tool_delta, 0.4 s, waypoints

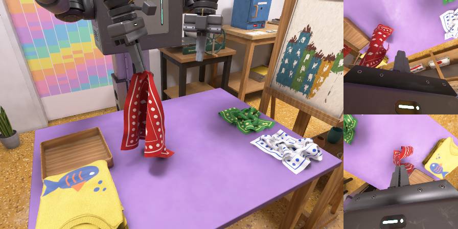R -86 197 574, 25 97 -8, -32 1 -95, 2. L 86 197 664, -8 97 -24, 95 0 -31, 0. Base. Camera 1335, 0 52 85, 100 0 0

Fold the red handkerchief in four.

R501499500500500500503 L502501500500500500500 B500500501
